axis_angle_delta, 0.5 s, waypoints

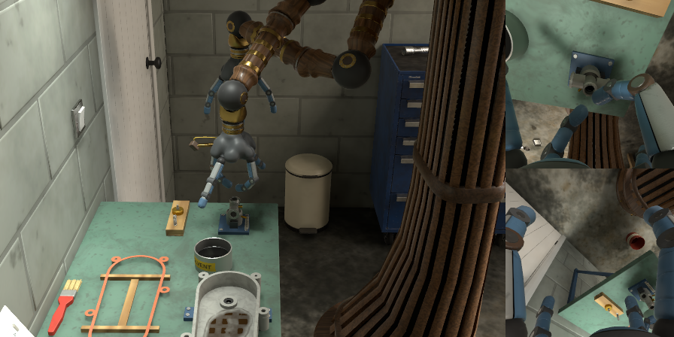R 549 -232 227, 0 0 -100, 0 100 0, 195, tips 0 -110 179, 109 0 179, 0 109 179, -109 0 179. L 575 134 125, 0 0 -100, 80 -60 0, 16, tips 0 18 163, 146 0 158, 0 -17 163, -144 0 159. Camera 579 1753 995, -3 -89 -45, -100 4 0

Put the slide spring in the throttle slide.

right position: 0.0 0.0 0.0; rotation: -0.33 -0.94 -0.01 0.1
left position: 0.0 0.0 0.0; gripper: 12.2; thumb: 0.0 6.2 2.1; index: -2.8 0.0 1.8; middle: 0.0 -6.9 2.1; ring: 2.5 0.0 1.6
